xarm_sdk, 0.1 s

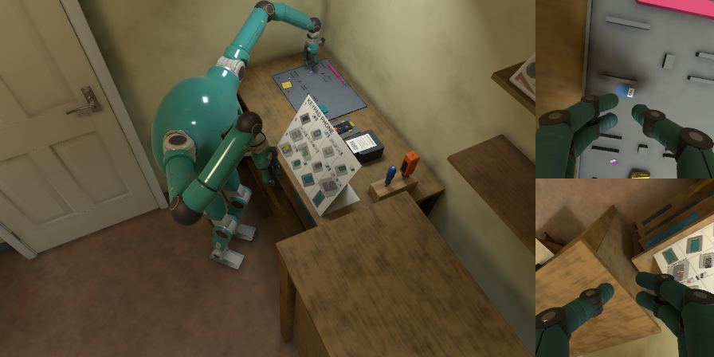R 391 -256 1236, 26 2 -97, -23 97 -4, 22, tips 0 -20 145, 12 19 146, -12 19 147. L 227 744 876, -1 1 -100, 79 -61 -2, 13, tips 0 16 146, 12 -15 146, -12 -15 146. Base. Camera 669 -943 2275, -23 53 -82, 93 35 -3
right.set_servo_cartesian([391.2, -255.7, 1236.2, -177.5, 14.9, -165.9])
right.set_gripper_position(148)
right.move_thumb(0.0, -20.0, 145.4)
right.move_index(11.5, 19.3, 146.1)
right.move_middle(-11.5, 19.0, 146.5)
left.set_servo_cartesian([227.1, 743.6, 875.6, -179.0, 0.1, 52.1])
left.set_gripper_position(91)
left.move_thumb(0.0, 16.0, 145.5)
left.move_index(11.5, -14.6, 146.2)
left.move_middle(-11.5, -14.7, 146.4)
base.move(0.0, 0.0, 0.0)

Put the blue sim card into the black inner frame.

right.set_gripper_position(150)
right.move_thumb(0.0, -19.6, 145.5)
right.move_index(11.5, 18.7, 146.3)
right.move_middle(-11.5, 19.2, 146.6)
left.set_servo_cartesian([227.0, 743.5, 865.9, -179.4, 0.1, 51.7])
left.move_index(11.5, -14.6, 146.1)
left.move_middle(-11.5, -14.8, 146.3)
